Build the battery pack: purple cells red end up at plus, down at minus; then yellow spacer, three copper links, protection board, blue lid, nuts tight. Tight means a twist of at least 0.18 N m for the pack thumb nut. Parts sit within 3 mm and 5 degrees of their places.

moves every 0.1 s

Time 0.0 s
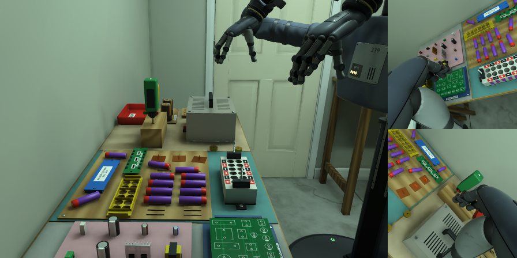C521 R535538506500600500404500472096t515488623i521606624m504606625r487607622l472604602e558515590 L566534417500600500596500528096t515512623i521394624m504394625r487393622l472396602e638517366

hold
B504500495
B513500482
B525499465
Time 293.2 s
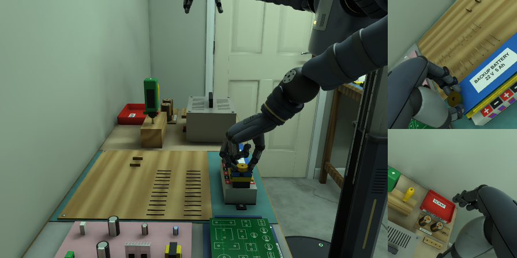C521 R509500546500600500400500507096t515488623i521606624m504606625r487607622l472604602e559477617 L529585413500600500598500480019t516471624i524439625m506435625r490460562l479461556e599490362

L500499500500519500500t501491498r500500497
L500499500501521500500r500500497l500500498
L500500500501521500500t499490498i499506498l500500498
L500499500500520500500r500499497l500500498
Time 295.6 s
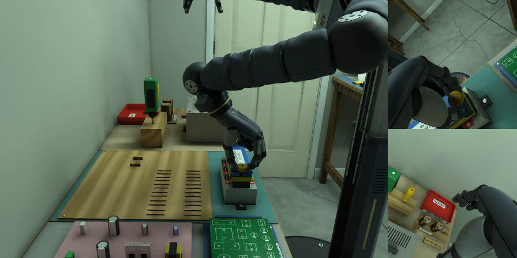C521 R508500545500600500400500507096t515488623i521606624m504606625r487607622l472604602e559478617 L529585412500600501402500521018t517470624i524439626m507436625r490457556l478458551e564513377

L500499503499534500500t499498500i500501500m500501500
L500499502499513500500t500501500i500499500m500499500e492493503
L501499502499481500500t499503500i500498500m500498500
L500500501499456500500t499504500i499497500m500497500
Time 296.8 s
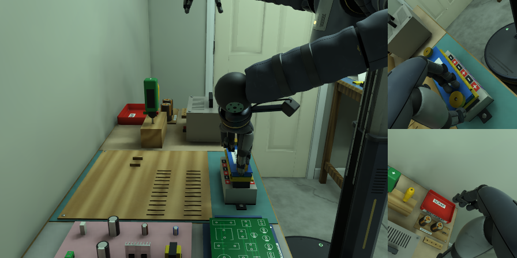C521 R509500546500600500400500507096t515488623i521606624m504606625r487607622l472604602e559478617 L528585413501600500488500401032t516477624i524430626m507430625r490459564l478461557e585503365

L501500499500445500500l501500502
L501500500501449500500r500500502
L501500501501462501500l500500502
L502500501500474501500l500500501
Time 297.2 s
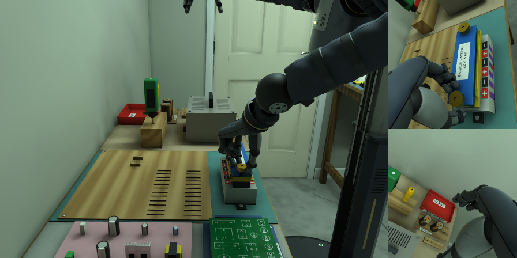C521 R509500546500600500400500507096t515488623i521606624m504606625r487607622l472604602e559478617 L528585413501600501551500414032t516477624i524430626m507430625r490459566l479461559e596493362

L501500501499478500500
L501500500499479500500
L501500500500479500500t499496500i500506500m500505500
L501500501501480500500
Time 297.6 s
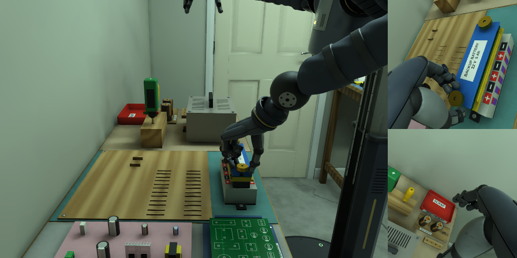C521 R509500546500600500400500507096t515488623i521606624m504606625r487607622l472604602e559478617 L529585413501600500575500434028t515475624i524432626m507432625r490459566l479461560e599490362

L501500501500482500500t500496500i500507499m500505500
L500500501500483500500t500496500i500507499m500505500
L499500500500482500500m500505500
L500500500500482500500t500501500i500504500m500501500
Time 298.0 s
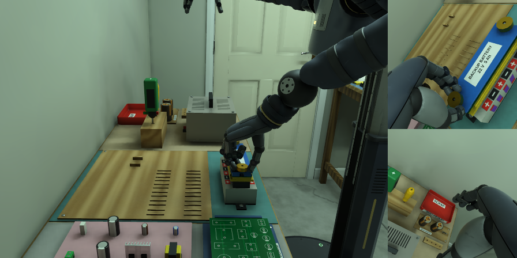C521 R509500546500600500400500507096t515488623i521606624m504606625r487607622l472604602e559478617 L529585413501600501590500456020t514473624i524439625m507436626r490459566l479461560e600489362

L500500499500482500500t501497499i499500500m499502499
L500500499500488501500t501491498i499502499m499505498r500500498l500500498
Lt502486497i498505498m499508497r500500497l501500497
L500499499500499500500t501487497i499506498
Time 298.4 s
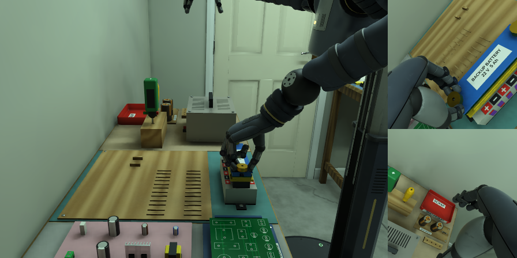C521 R509500546500600500400500507096t515488623i521606624m504606625r487607622l472604602e559478617 L529585413500600501595501469018t515470624i524439625m506436626r490459564l479461557e600489362

Lt501487497i499507498m500509497r500500497l501499497
Lr500500497
Ll500500498
L500500499500506500500t500487496r500500497l500500498
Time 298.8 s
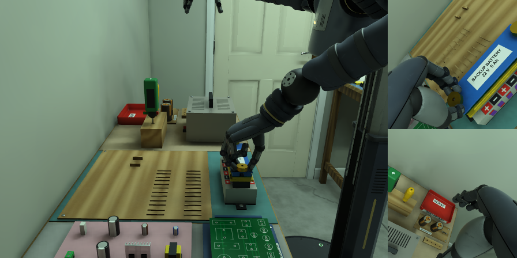C521 R509500546500600500400500507096t515488623i521606624m504606625r487607622l472604602e559478617 L529585413500600501595500468018t516471624i524440625m507436626r490460561l479460555e600489362

L500500499500513500500
L500500499500516500500r500500497l500499498
L500500499500517500500
L500500499500518500500
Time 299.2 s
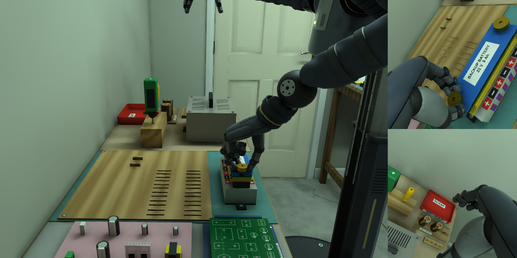C521 R509500546500600500400500507096t515488623i521606624m504606625r487607622l472604602e559478617 L529585413501600501584500447017t516470624i524439625m507437626r490460558l479460552e600489362

L500500499500518500500t498487496r500499498l500499499
L500500499500519500500
L499500499500520500500
L499500499500521500500r499499499l500499499
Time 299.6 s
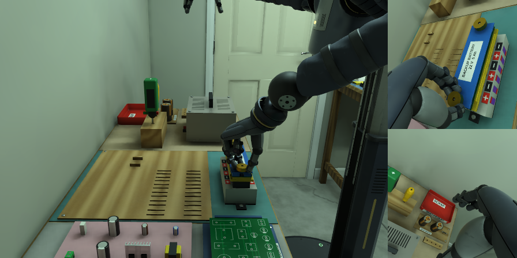C521 R509500546500600500400500507096t515488623i521606624m504606625r487607622l472604602e559478617 L529585413501600500566499425017t516470624i524440625m507437626r490459557l478459552e598490362

L499500500500521501500
L499500500500522501500
L499499500500530500500
L498500500500543500500
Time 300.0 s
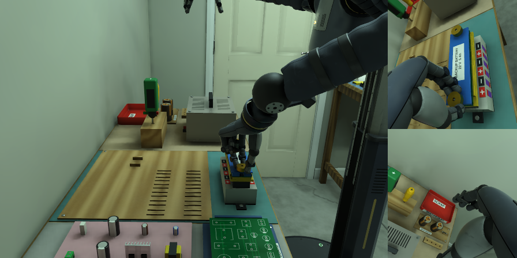C521 R509500546500600500400500507096t515488623i521606624m504606625r487607622l472604602e559478617 L529585413500600499531499405017t516471624i524440625m507437626r490458556l478458551e595494362

L498500500501551500500e473525507
L498499500501554500500t497487496i499506498r500499500
L498499501500554500500
L498500501500554500500
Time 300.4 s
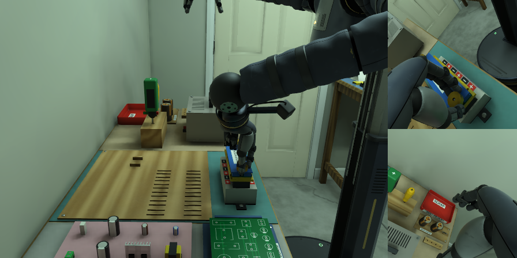C521 R509500545500600500400500506096t515488623i521606624m504606625r487607622l472604602e559477617 L529585412500600500455500411018t516471624i524440625m507437626r490457556l478458551e583505366

L498499502500555500500
L498499502499555500500
L498499503499554500500
L499499503499554500500e472508517
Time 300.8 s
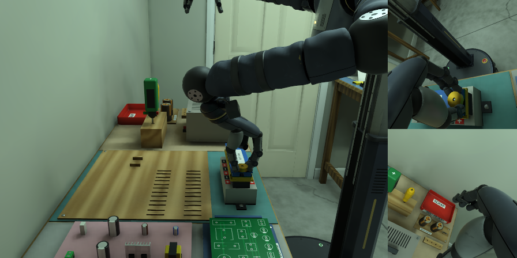C521 R509500545500600500400500507096t515488623i521606624m504606625r487607622l472604602e559477617 L529585412500600500405500470018t516471624i524440625m507437626r490457556l478458551e570513373

L499499503500554500500
L499499503500554499500t497487496i499505498m500507497
L500499504500544499500t498494498i499502499m500503498e485496508
L500499504500529500500t500501500i500499500m499500500e488489504
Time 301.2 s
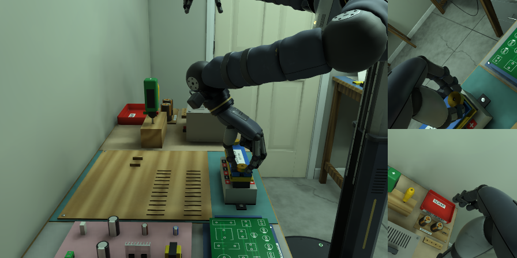C521 R509500545500600500400500507096t515488623i521606624m504606625r487607622l472604602e559478617 L528585412500600500407500537019t516471624i524439625m507436626r490457556l478458551e563513378

L500500503500501500500t500502500i500499500m500499500e495492501
L501500503500471500500t499503500i500498500m500498500e503497497
L501500502500453500500t499504500i500497500m500496500
L500500501500448500500t499505500i500493500m500494500r500501502l500501502
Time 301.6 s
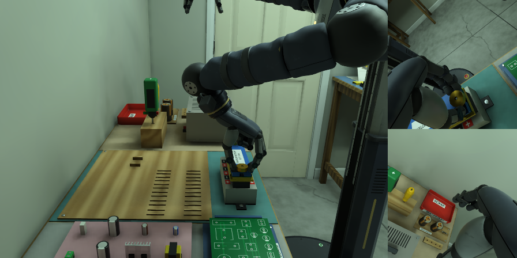C521 R509500546500600500400500507096t515488623i521606624m504606625r487607622l472604602e559478617 L529585413500600500400500493026t516475624i525435625m507433626r490457556l478458551e563511377

L499500500500448500500t500503501i499493500m500495500r500503504
L500500499500448500500t500501500i499495500m500498499r500502506l501502506
L501499499500447500500i499499500r500501504l501501503
L501499500500447500500l501502504
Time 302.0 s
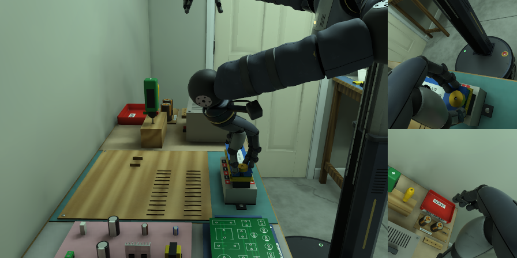C521 R509500546500600500400500507096t515488623i521606624m504606625r487607622l472604602e559478617 L528585413501600499434500425032t515477624i524429625m507430625r490460562l478460556e573509370

L501500500500448501500r500500502l501501503
L500500500500448501500r500500502
L500500500500448501500r500500502l500500502
L501500500500448501500r500500502
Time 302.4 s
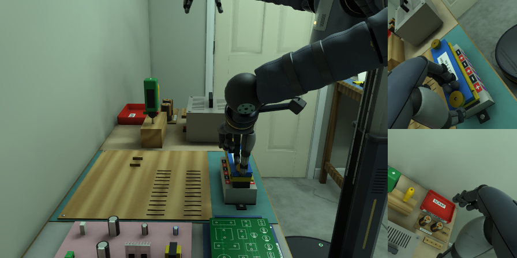C521 R509500546500600500400500507096t515488623i521606624m504606625r487607622l472604602e559478617 L528585413501600499506499400032t515477624i524430625m506430625r490460564l479461559e588501364

L502500500501453501500r500500502l500500501
L501500500501461501500
L501500500500467501500
L501500501500471500500
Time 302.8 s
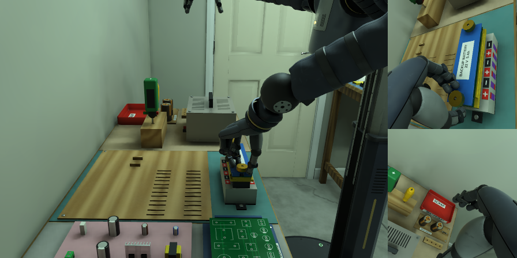C521 R509500546500600500400500507096t515488623i521606624m504606625r487607622l472604602e559478617 L529585412500600500559500420032t515477624i524430625m506430625r490460566l479461559e597492362

L501500501500476500500
L500500501500480500500
L500500501500482500500
L501500500500483500500
